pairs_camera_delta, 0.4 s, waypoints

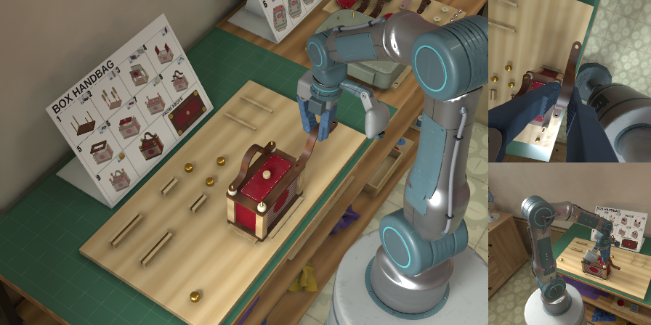R 172 -67 1579, 0 64 77, 82 44 -37, 17. Camera 1404, 0 -65 -76

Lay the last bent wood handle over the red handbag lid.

position x=-71 y=+44 z=-44 rotation rx=-0.6 ry=-0.3 rz=+0.3 grip=-17
